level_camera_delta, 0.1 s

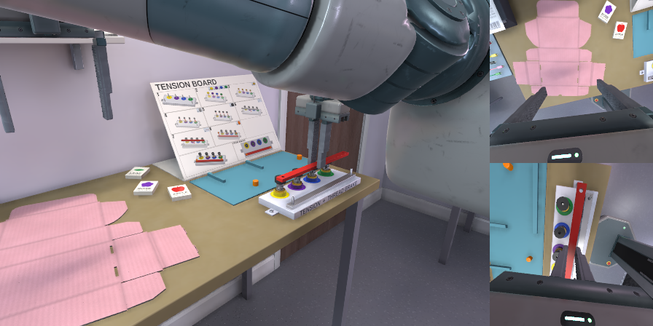R 188 290 785, -1 100 1, 68 1 -74, 18. L -293 109 501, 0 100 0, 80 0 60, 128. Base. Camera 380, 0 35 94, 100 0 0

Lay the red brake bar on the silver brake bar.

R522524481499500499482 L500500500500500500500 B500500500
